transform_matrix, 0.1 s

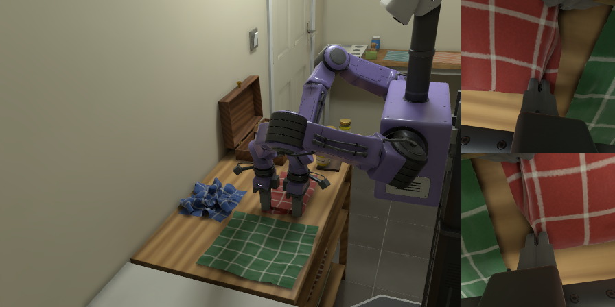R 360 107 814, 3 1 -100, -4 -100 -1, 3. L 466 101 814, -2 0 -100, 5 100 0, 2. Base. Camera 63 1287 1642, 36 -82 -45, -93 -37 -7
right matrix: 0.999 -0.044 0.030 0.360 -0.044 -0.999 0.006 0.107 0.029 -0.008 -1.000 0.814; gripper: 0.003
left matrix: -0.999 0.045 -0.018 0.466 0.045 0.999 -0.003 0.101 0.017 -0.004 -1.000 0.814; gripper: 0.002
base: 0.000 0.000 0.000

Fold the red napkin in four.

right matrix: 0.999 -0.043 0.025 0.360 -0.043 -0.999 0.004 0.105 0.025 -0.005 -1.000 0.811; gripper: 0.000
left matrix: -0.999 0.046 -0.020 0.466 0.046 0.999 -0.002 0.101 0.020 -0.003 -1.000 0.811; gripper: 0.000
